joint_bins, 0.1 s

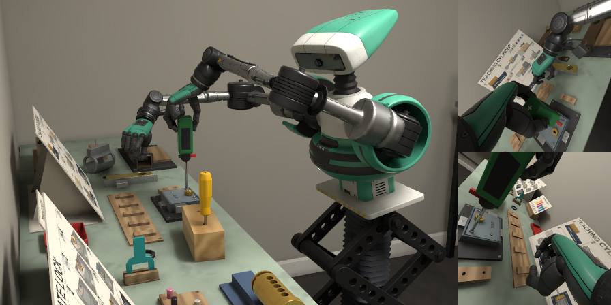R joints 100 73 -88 86 131 -53 -60, 586 -314 108, 22 20 -95, 51 81 29, 8, tips 17 31 106, 18 63 107, 7 43 74, -10 41 66, -21 39 59. L joints 125 -2 -88 79 84 -73 53, 474 -203 227, 1 1 -100, -85 53 0, 34, tips 26 -19 124, 22 -71 125, 6 -66 124, -10 -43 56, -22 -42 51. Torso joints 201. Base. Camera 922 1314 577, -35 -90 -26, -93 37 -1

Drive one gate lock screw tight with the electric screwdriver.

128 128 128 128 128 128 128 21 128 128 128 128 128 128 128 128 128 128 128 128 128 128 128 129 128 129 127 129 127 128 52 128 128 128 128 128 128 128 128 128 128 128 128 128 128 128 128 128 128 128
